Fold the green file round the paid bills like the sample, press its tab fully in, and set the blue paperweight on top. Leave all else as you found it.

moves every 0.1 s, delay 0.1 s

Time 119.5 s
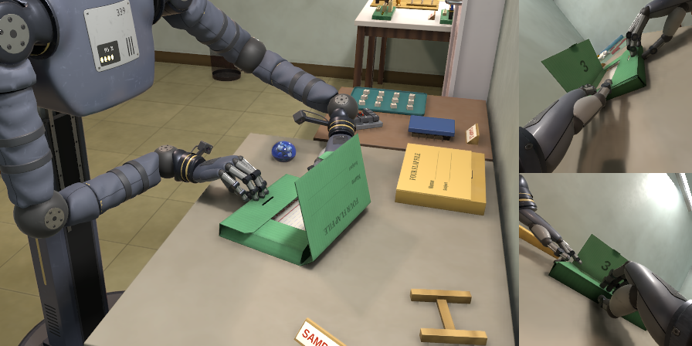C527 R499650523570559461550420468014t515537622i522565626m503568626r487565622l473558609e400640487 L540660543494591459512541590006t565405580i522423604m504346602r482355597l460377585e494608636

Ri499491498m501492498r500497499 L496502492
hold
hold
Rr500497499
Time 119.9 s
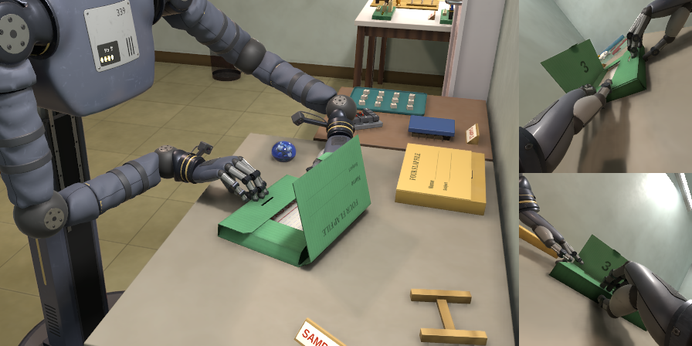C527 R499651523570559461550420468015t515537622i521566627m503568626r487565622l473558609e400640487 L540660541494591459512542590005t565405580i522424604m504346602r482355597l460377585e494608635

hold
R501501499500500500500 L501501499500500500500
hold
hold
hold
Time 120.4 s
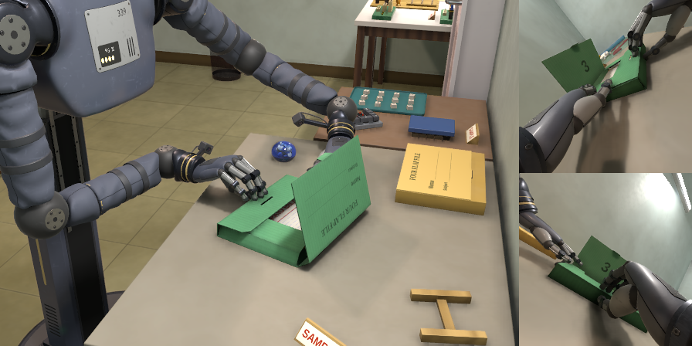C527 R499650522571558460549419468013t515536622i521563626m504565626r487563621l473558609e400640487 L540660541494591458512542590006t565405580i522422605m504346602r482355597l460377585e494609635

hold
R501510499 L497500499501501500500
R501515499 L495501498502501499500
R501515499
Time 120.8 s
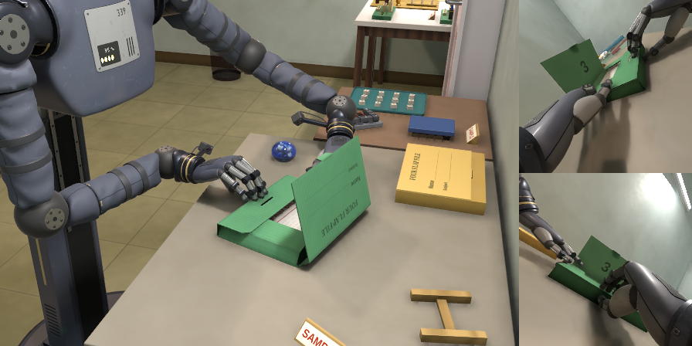C527 R499650522571558460548418468014t515537622i521564626m504567626r487564622l473558609e400640488 L539660541494591460512541591006t565405580i522422605m504346602r482355597l460377585e494608636

L499502499
Rr500498499
hold
hold
R502512498r501499500 L498502496
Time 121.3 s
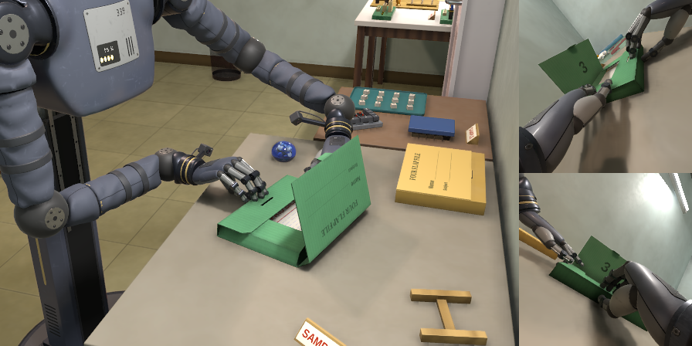C527 R499651523572557459547418468015t515537622i521566627m504568626r487565622l473558609e400640488 L538660541495591460512540591006t565405580i522422605m504346602r482355597l460377585e494608636

L497502494
L496502493
L496502493
L497502494
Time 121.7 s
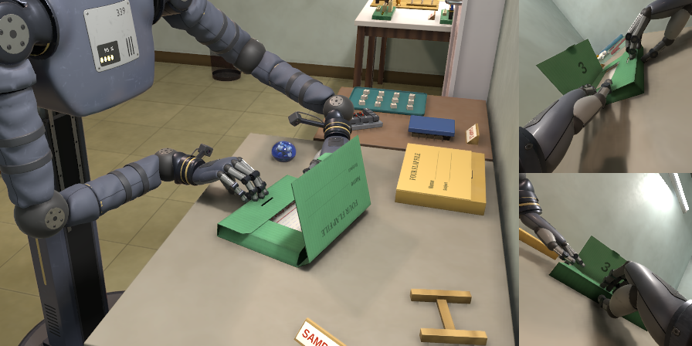C527 R499651522572557460547418468015t515537622i521566627m504568626r488566622l473558609e400640488 L537660539495591460512540591005t565405580i522424604m504346602r482355597l460377585e494608635

hold
hold
hold
L504497504500501500500
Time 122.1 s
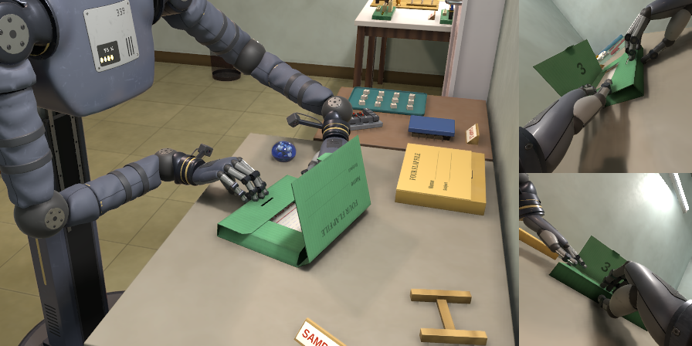C527 R499651522572557460547418468015t515537622i521566627m504568626r488566622l473558609e400640488 L537660538495591460512540591006t565405580i522423604m504346602r482355597l460377585e494609635

L508491508500503500500
L508483502501509500500
L505479490501515501500
L496486477500517501500
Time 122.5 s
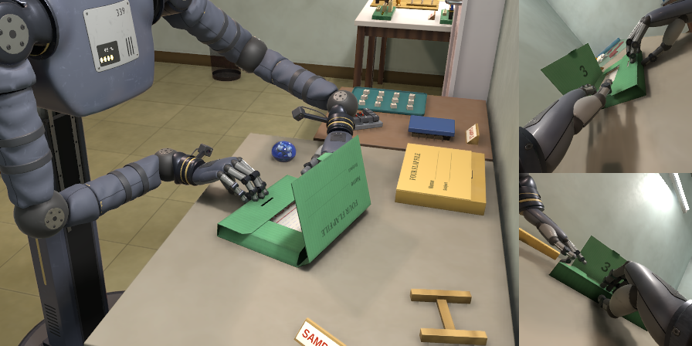C527 R499651522572557460547418468015t515537622i521566627m504568626r488566622l473558609e400640488 L539654539491592461521540589007t565405580i523421605m504346602r482355597l460377585e499607632

L487495467500516500500
L482500462500516500500
L482502461500515500500
L482505463500510500500e510507470
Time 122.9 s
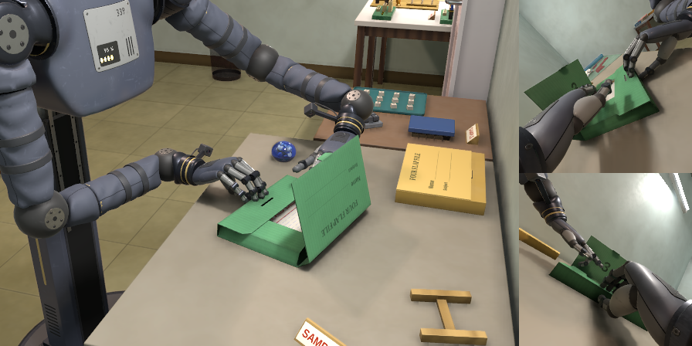C527 R499651522572557460548418468015t515537622i521566627m504568626r488566622l473558609e400640488 L531651525481592464543540581007t565405580i523421605m504346602r482355597l460377585e505611617

L482508466500505501500
L482511468500502501500
L482512469500501500500
L484509473
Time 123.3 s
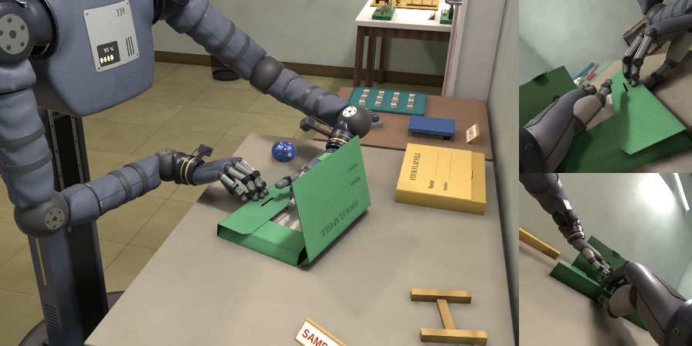C527 R499651522572557460548418468015t515537622i521566627m504568626r488566622l473558609e400640488 L522655510478592466549540577007t565405580i523421605m504346602r482355597l460377585e505615607

L488505478
L494502488
hold
hold
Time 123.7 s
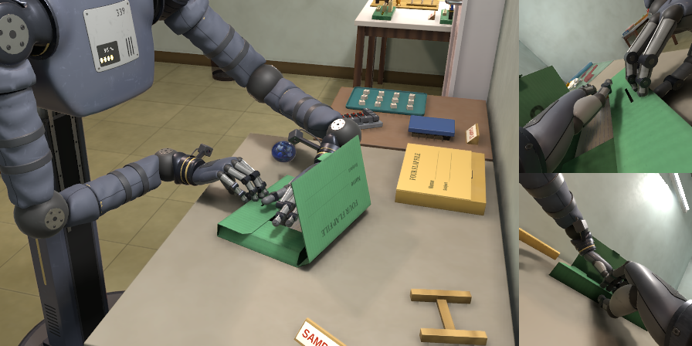C527 R499651522572557460548418468015t515537622i521566627m504568626r488566622l473558609e400640488 L518657503478592467549540577007t565405580i523421605m504346602r482355597l460377585e504617603

hold
hold
L499503494496499502500
L496505490493499504500
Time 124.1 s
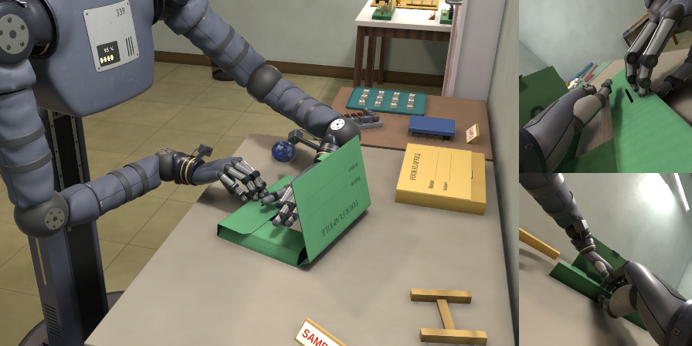C527 R499651522572557460548418468015t515537622i521566627m504568626r488566622l473558609e400640488 L518657503478591465549541577007t565405580i523421605m504346602r482355597l460377585e504617604

L495505489
L495503490
L495501490500500501500
L495501490
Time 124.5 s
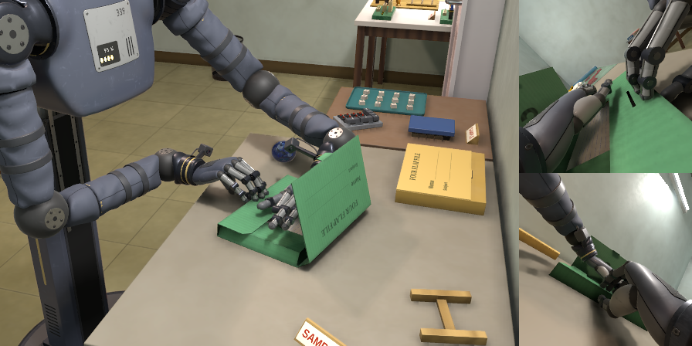C527 R499651522572557460547418468015t515537622i521566627m504568626r488566622l473558609e400640488 L515658498475588460547547575005t565405580i523424604m504346602r482355597l460377585e502620600

hold
L499501496
hold
hold
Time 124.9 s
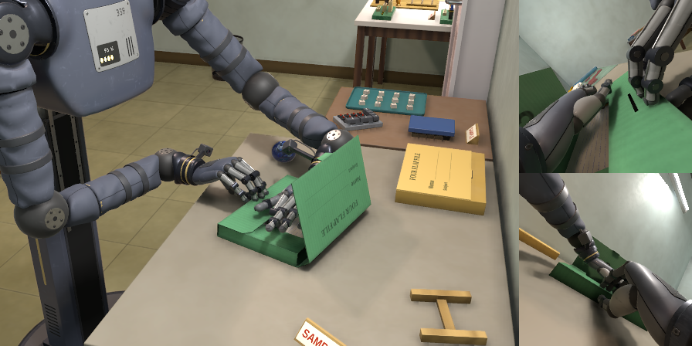C527 R499651522572557460547418468015t515537622i521566627m504568626r488566622l473558609e400640488 L514658496475588460547547575005t565405580i523425603m504346602r482355597l460377585e502620599

hold
L499501496
L497501493
L497501493
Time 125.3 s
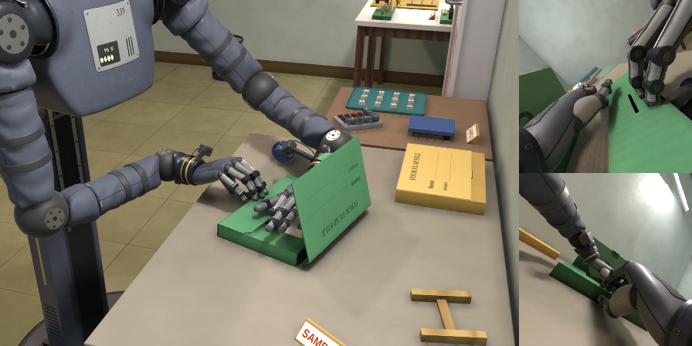C527 R499651522572557459547418468015t515537622i521566627m504568626r488566622l473558609e400640488 L513658495475588460547547575005t565405580i523425603m504346602r482355597l460377585e502620599

L498501494
hold
L502501500
L505500505500500500500
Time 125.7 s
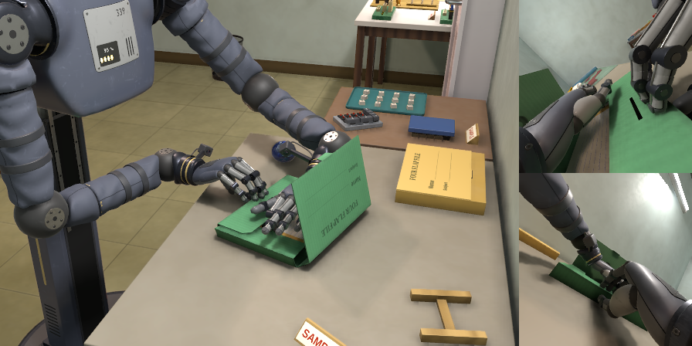C527 R499651522572557460547418468015t515537622i521566627m504568626r488566622l473558609e400640488 L512657494475588460547547575006t565405580i523423604m504346602r482355597l460377585e502620598

L509499512e504495509
L517499523
L522499530
L516500521
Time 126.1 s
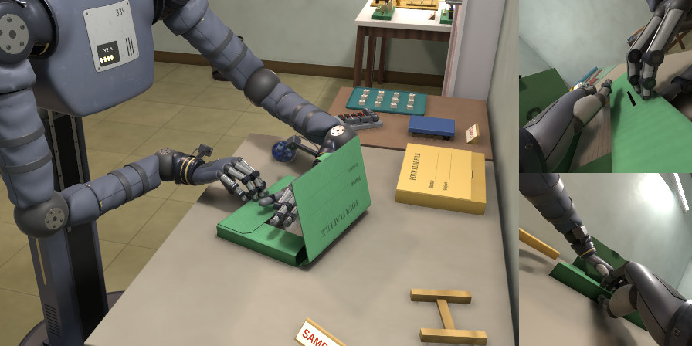C527 R499651522572557460547418468015t515537622i521566627m504568626r488566622l473558609e400640488 L518656503475588460547547575007t565405580i523421605m504346602r482355597l460377585e503618604

L506501507
hold
hold
L506491508504501498500
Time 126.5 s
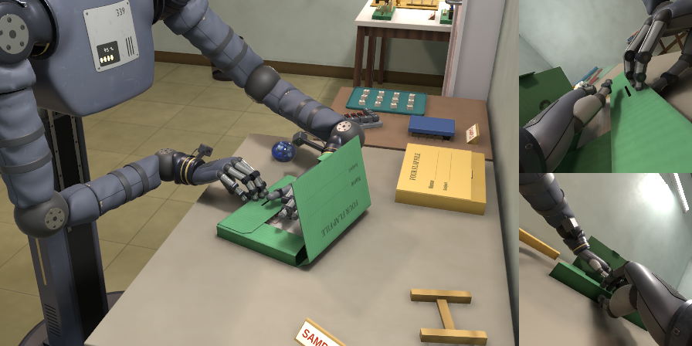C527 R499651522572557460547418468015t515537622i521566627m504568626r488566622l473558609e400640488 L520656505475588460547547575007t565405580i523421605m504346602r482355597l460377585e503618605

L512481519507501496500
L519480531507500496500
L523484539505500497500
L525485542505500497500
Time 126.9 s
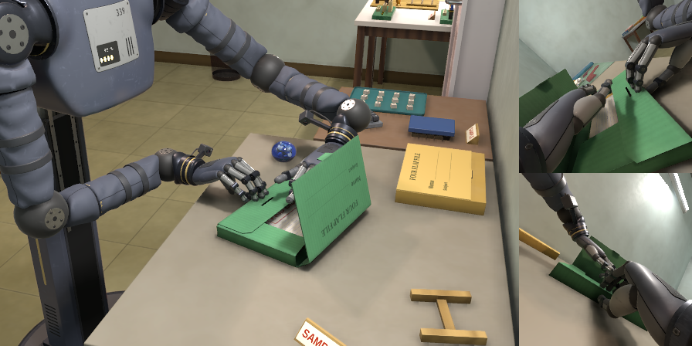C527 R499651522572557460547418468015t515537622i521566627m504568626r488566622l473558609e400640488 L527648518480593469550537578007t565405580i523421605m504346602r482355597l460377585e507610614

L523483541505500497500e506478525
L517472530505499498500e508476521
L510459516505498498500
L506450506504497498500
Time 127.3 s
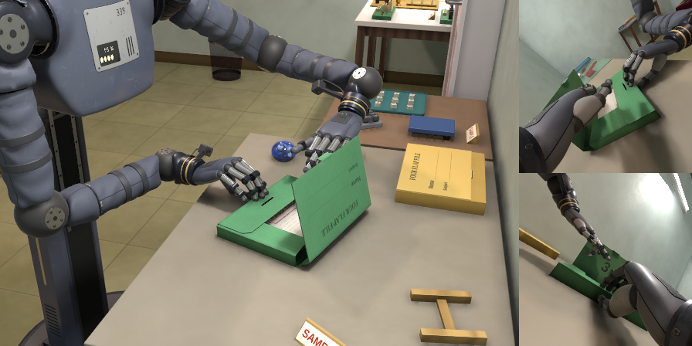C527 R499651522572557460547418468015t515537622i521566627m504568626r488566622l473558609e400640488 L534635532485596475550529581007t565405580i523421605m504346602r482355597l460377585e510600623

L504447500504496499500
L508455492504494499500
L516467484503493499500
L525482474502491499500
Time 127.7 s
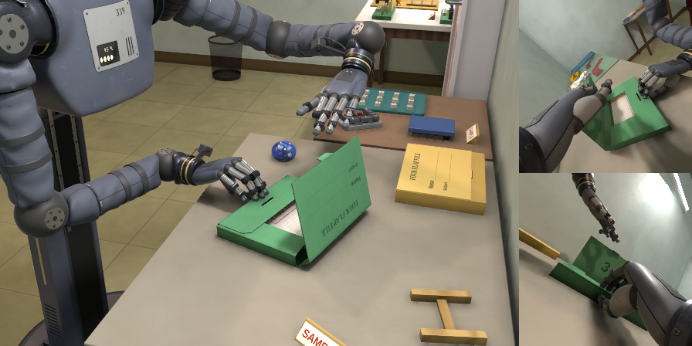C527 R499651522572557460547418468015t515537622i521566627m504568626r488566622l473558609e400640488 L538615529490597479544523587007t565405580i523421605m504346602r482355597l460377585e515593621

L530494469502489499500
L521500479502493499500
hold
L502502500
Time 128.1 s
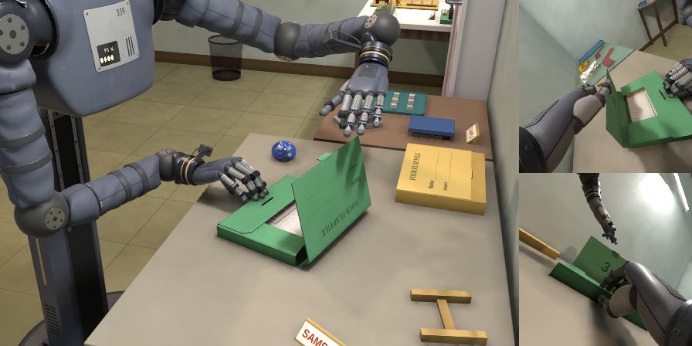C527 R499651522572557460547418468015t515537622i521566627m504568626r488566622l473558609e400640488 L546613520493598481535520591007t565405580i523421605m504346602r482355597l460377585e519593613

hold
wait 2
L502502499
hold
hold
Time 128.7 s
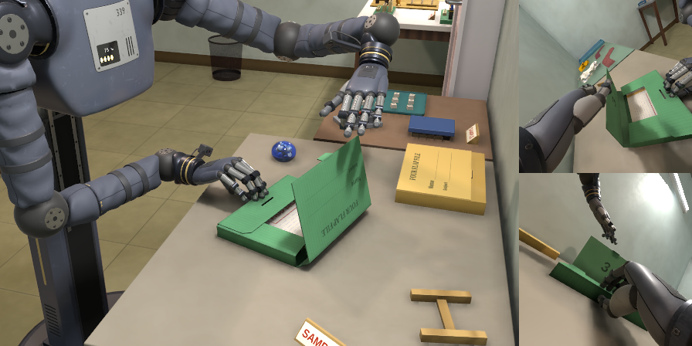C527 R499651522572557460547418468015t515537622i521566627m504568626r488566622l473558609e400640488 L546614520493598481535520591007t565405580i523421605m504346602r482355597l460377585e519593613

hold
L511503490499493504500
L521505481499485507500
L523507479499483508500e504501487
L518509482498484508500
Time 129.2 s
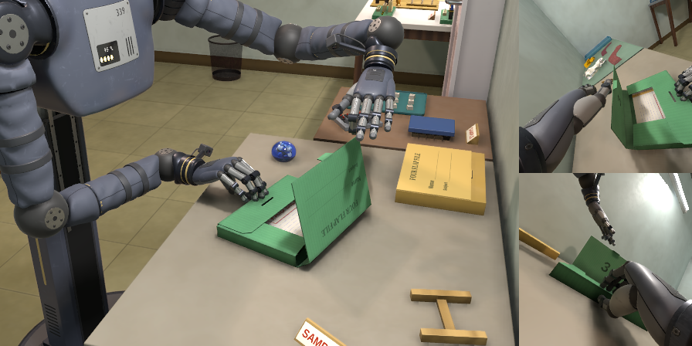C527 R499651522572557460547418468015t515537622i521566627m504568626r488566622l473558609e400640488 L551615515489597479520523595007t565405580i523421605m504346602r482355597l460377585e520594608

L509508490498490505500
hold
hold
R501501500500500500500 L502501500500500500500
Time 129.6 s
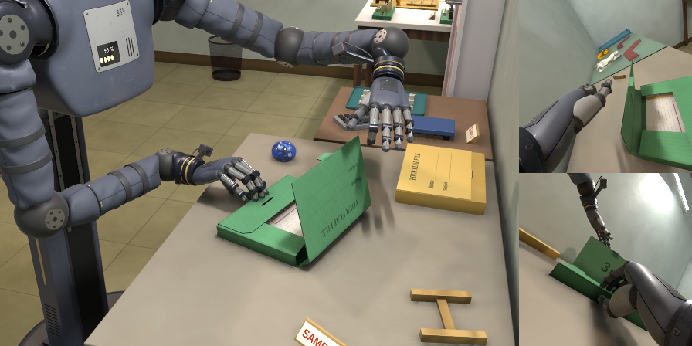C527 R499651522572557460547418468015t515537622i521566627m504568626r488566622l473558609e400640488 L554617511486596476507526596007t565405580i523421605m504346602r482355597l460377585e520595607

hold
L501501499
Ri500494498r500499500
Rm500495499
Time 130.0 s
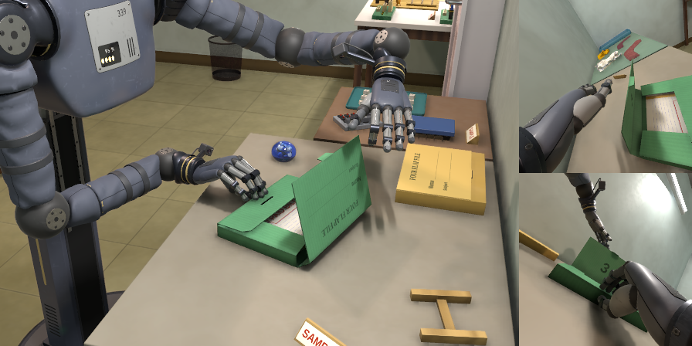C527 R499650522572556459547417469013t515536622i521563626m504565626r488564622l473558609e400640488 L554617511486596476507526596007t565405580i523421605m504346602r482355597l460377585e520595607

hold
Rr500499500 L498502501500499501500
R501509499 L479514510497492505500
R501514498 L457527520494484508500
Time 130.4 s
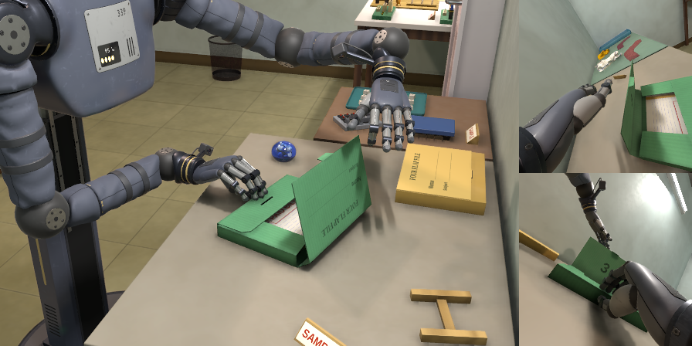C527 R499650522572556459547417469012t515537622i521563626m504565626r488563622l473558609e400640488 L553618511485596474505526596007t565405580i523421605m504346602r482355597l460377585e517597612

R500515498m500494498 L452529525494487507500
L460524523497495504500
R501512498 L479526511
Ri499490498r500497499 L497530497501502500500
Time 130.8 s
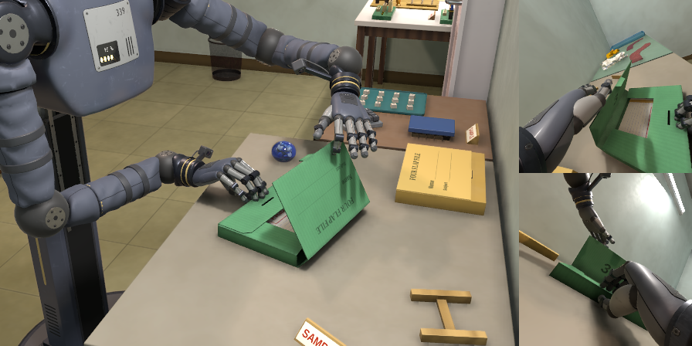C527 R499651523573555459545416469015t515537622i521566626m504569627r488566622l473558609e400640488 L534629522482592466488532594007t565405580i523421605m504346602r482355597l460377585e505601630

L507527489502504500500
L507515492
Rr500498499
hold
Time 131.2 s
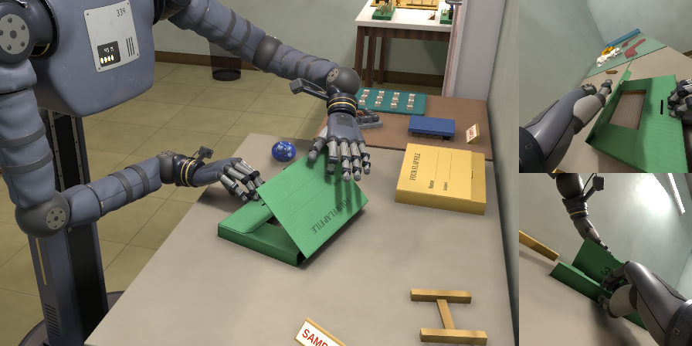C527 R499651523573554459545416469015t515537622i521566627m504568627r488566622l473558609e400640488 L535638519481593468491530595007t565405580i523421605m504346602r482355597l460377585e506604625

R501501500500500500500 L501501500
hold
Rr500499500
Ri500494498
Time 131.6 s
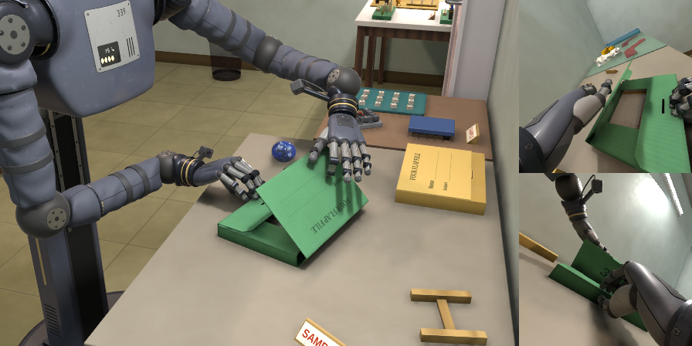C527 R499650523574553458544416470013t515536622i521563626m504565626r488564621l473558609e401640488 L535638519481593468491530595007t565405580i523421605m504346602r482355597l460377585e506604625

hold
Rr500499500
L501501499
R500508499501500502500 L511513484502504498500
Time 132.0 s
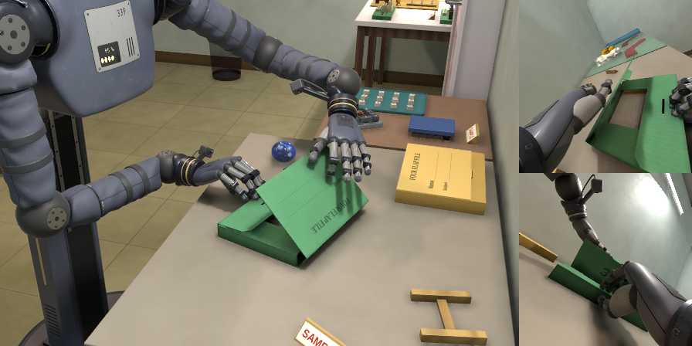C527 R499650523574554459544416470013t515536622i521563626m504565626r488564621l473558609e401640488 L535638519481593468491530595007t565405580i523421605m504346602r482355597l460377585e506604625

R500513498502500504500 L524531463504510496500
R501514498i500493498 L525533457505511495500
L519524464505508493500
R500512498 L512518476503505491500
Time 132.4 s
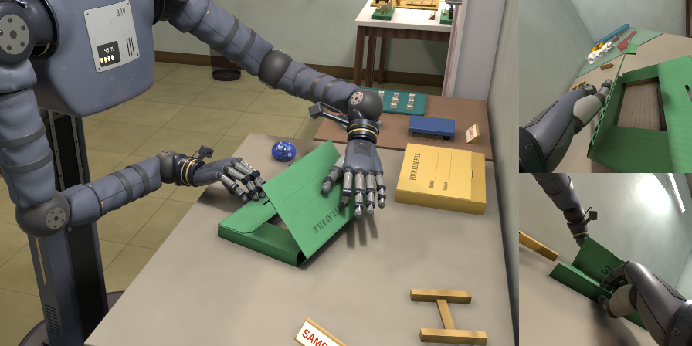C527 R499651523573555459545416469015t515537622i521566626m504568626r488566622l473558609e400640488 L544650503485596477507524597007t565405580i523421605m504346602r482355597l460377585e512609602

L507517485502502490500
Rr500498499 L500513495502500489500
L493507502502499490500
L493503505501499494500
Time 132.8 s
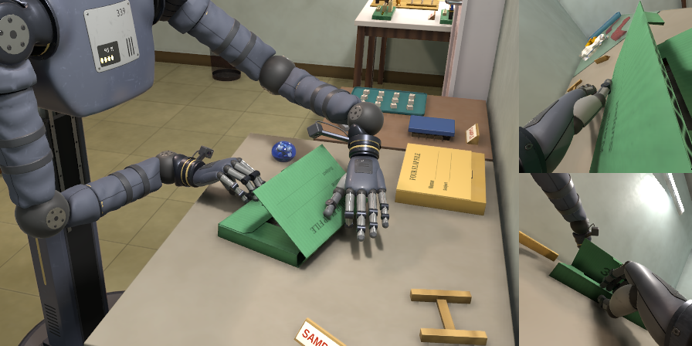C527 R499651523573554459545416469015t515537622i521566626m504569627r488566622l473558609e400640488 L545655500499598480512520597006t564405579i523421605m504346602r482355597l460377585e511610601

Rr500499500 L497501502
hold
hold
R501501499500500500500r500498499 L501501500
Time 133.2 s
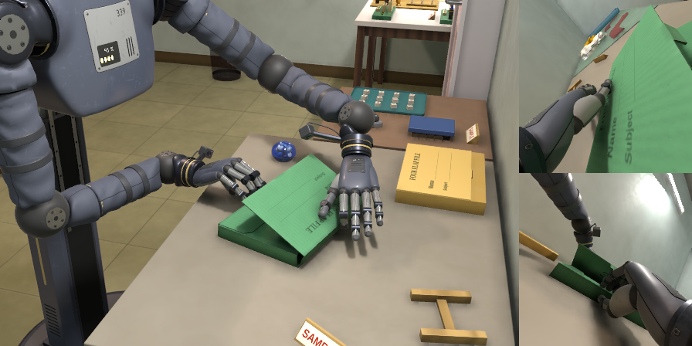C527 R499651523573554459545416469016t515537622i521566626m504569627r487567622l473558609e400640488 L544655501501598480512520597006t564405579i523421605m504346602r482355597l460377585e511610602

hold
hold
hold
hold
R501509499501500503500 L497500502500500498500
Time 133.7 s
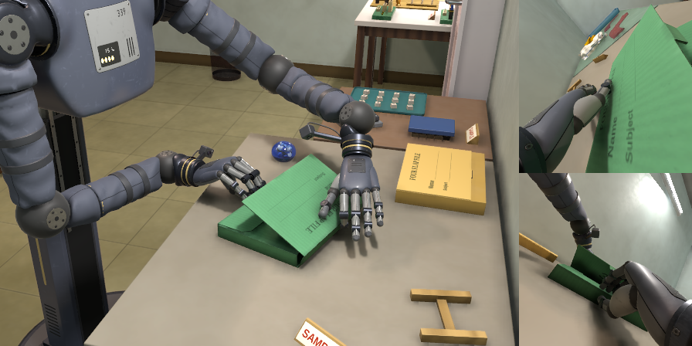C527 R499650523574554459544416469013t515536622i521563626m504565626r487565621l473558609e400640488 L544655501501598480512520597006t564405579i523421605m504346602r482355597l460377585e511610602

R500513498501500504500 L493499505500500497500
R500513498501500504500 L494500504
L498501501
R501512498r501500500
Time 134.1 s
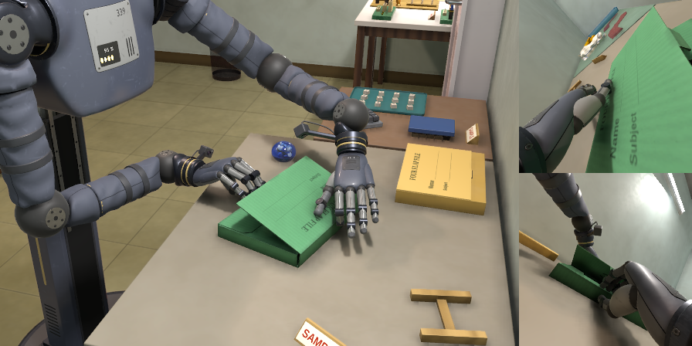C527 R499651523573555459545417469015t515537622i522566626m504568626r487566621l473558609e400640488 L542654502504598480512519597007t565405580i522420605m504346602r482355597l460377585e510610605

Rr500499500
Rr500499500
R501501500500500500500r500499500 L501501500
hold
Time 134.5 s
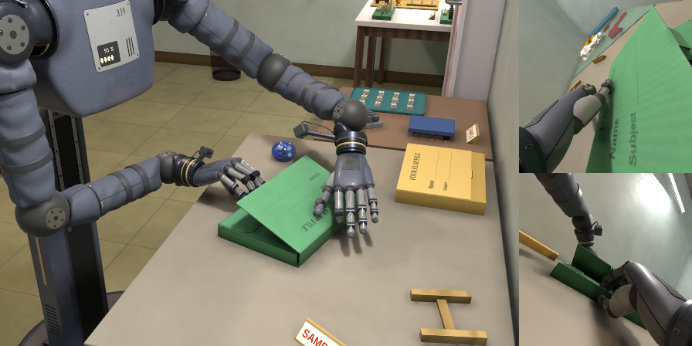C527 R499650523573554458545416469014t515537622i521565626m504567626r488566621l473558609e400640488 L542654502503598480512519597007t565405579i522421605m504346602r482355597l460377585e510610605

hold
hold
hold
hold
R501508499 L501501499500500499500
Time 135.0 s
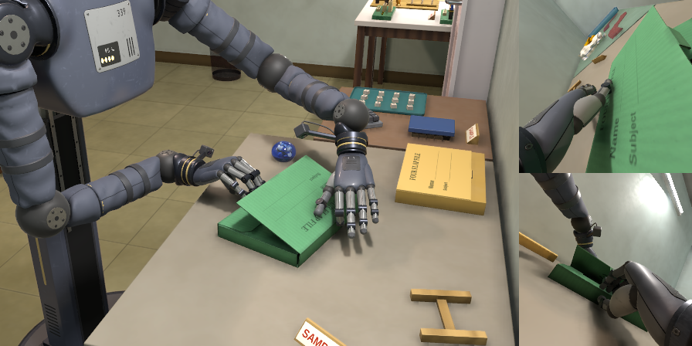C527 R499650523573554458544416469013t515536622i521563626m504566626r488565621l473558609e400640488 L542654502503598480512519597007t565405579i522421605m504346602r482355597l460377585e510610605

R501511499 L503501498500500498500
R502511499 L503501498499500495500
Rt500499501 L503501498499500492500
Rt501500500 L502501499499500490500
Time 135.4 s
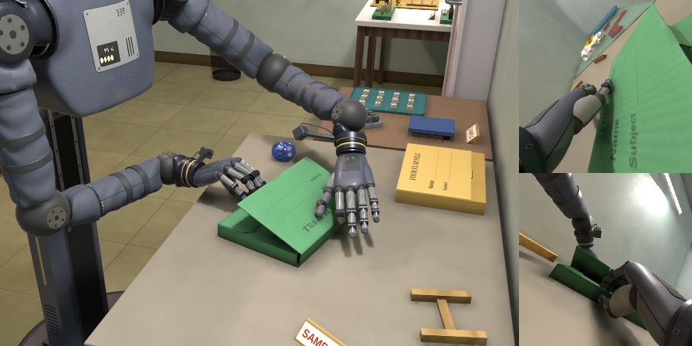C527 R499651523574553458543415469014t515537622i521565626m504567626r488566622l473558609e401640489 L543654501510597479513520597006t565405579i523421605m504346602r482355597l460377585e510610605

L501500500499500489500
L501501500499500490500
L502501500500500491500
L501501500500500493500
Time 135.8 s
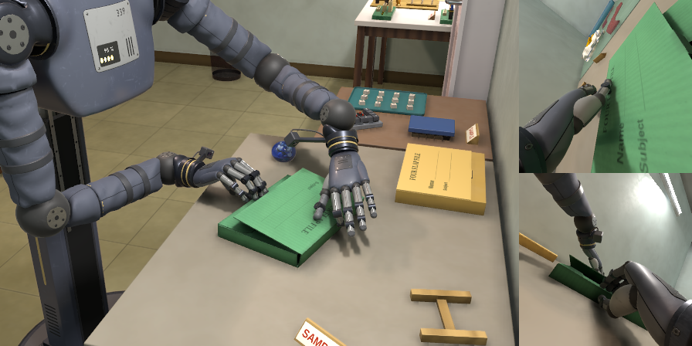C527 R499651523574553458543415469014t515537622i521565626m504568626r488566622l473558609e401640489 L544654501525594478516519597006t564405579i523421605m504346602r482355597l460377585e509611608

L500501501499500494500
L499501501500500495500
L499502501500500496500t502502501
L498502502500500496500
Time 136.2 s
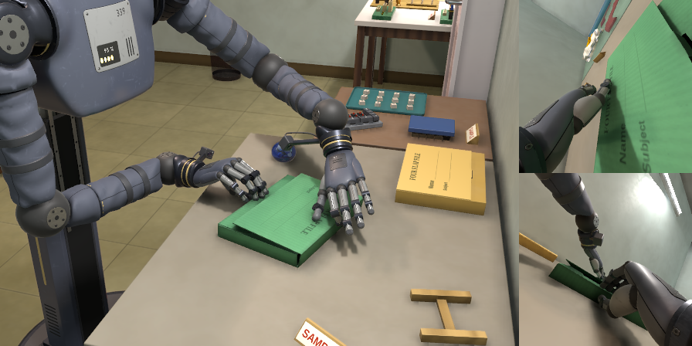C527 R499651523574553458543415469014t515537622i521565626m504568626r488566622l473558609e401640489 L544653502531592477517519597006t564404579i522421605m504346602r482355597l460377585e508611610

L498502502500500497500
L499502501500501498500
hold
hold
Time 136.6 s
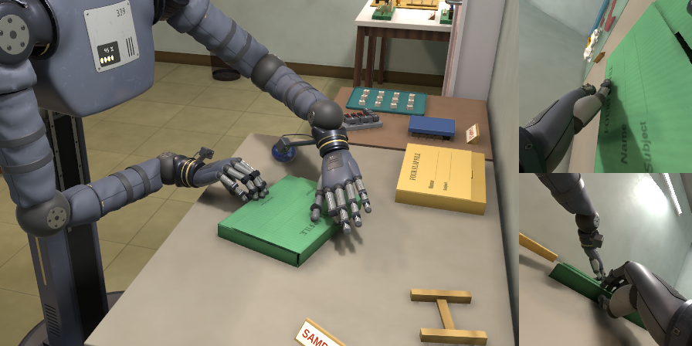C527 R499651523574553458543415469014t515537622i521565626m504568626r488566622l473558609e401640489 L543653502535591476518519597006t563404578i522420605m504346602r482355597l460377585e507612611

R501508499t501499501 L503496498t502500502i501499500m500517512r501516512l502513510
R500505500t500495502i499496499m500496499r500502500l499505501 L507488496m500557518r504554517l507544514
R499500500t500486502i500505499m500503499r500507500l498513501 L512479492m501579497r505576497l509561496
R499496500501499503500t500482502i500510500m500508499r500510500l499514500 L515474494500500500500
